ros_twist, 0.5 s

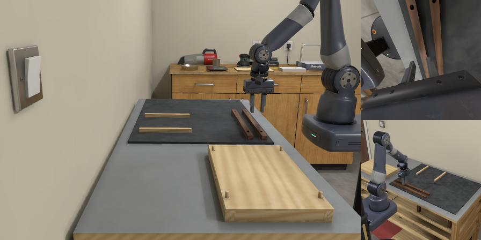R 385 11 83, -3 -7 -100, 100 5 -4, 30. Base. Camera 724 1339 409, -2 -96 -27, -100 2 1

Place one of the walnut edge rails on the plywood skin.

twist: {linear: {x: 0.005, y: -0.050, z: -0.038}, angular: {x: 0.11, y: -0.06, z: -0.09}}
gripper: {position: 0.030}
cmd_vel: {linear: {x: 0.000, y: 0.000}, angular: {z: 0.000}}
